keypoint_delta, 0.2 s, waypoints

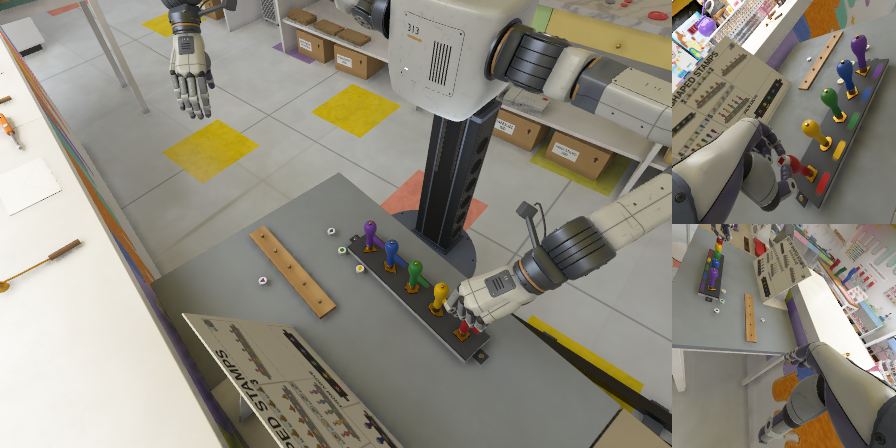R -327 525 827, 0 100 0, 7 0 -100, 96, tips 15 -12 123, 21 106 124, 4 106 125, -13 107 122, -28 104 102. L 208 672 333, -3 100 -1, 99 4 15, 6, tips 18 -32 106, 18 -60 108, 6 -45 63, -10 -43 56, -22 -41 51. Base. Camera 1638, -4 77 63, 100 5 0

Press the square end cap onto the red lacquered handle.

R500500499r500500500 L500501499496500499508500501t500497498i501505498m500500500r500500500l501500500 B500500500
